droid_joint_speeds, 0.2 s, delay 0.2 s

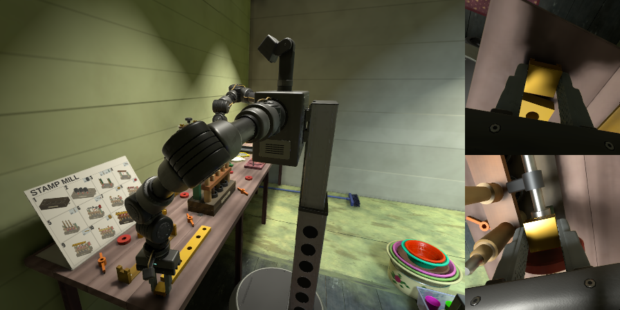R joints 102 28 -109 125 -61 0 95, 423 -125 204, -1 21 -98, 100 2 0, 33. L joints 89 87 -131 105 -48 -10 -154, 279 585 26, 0 0 -100, 98 21 0, 33. Torso joints 803. Base. Camera -98 996 591, 34 -89 -29, -93 -36 1

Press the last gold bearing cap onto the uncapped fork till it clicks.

[0.05, 0.01, 0.03, 0.00, -0.02, 0.06, 0.01, 0.58, 0.08, 0.06, 0.08, 0.08, -0.18, -0.01, 0.12, 0.81, 0.003, 0.000, 0.000, 0.00]
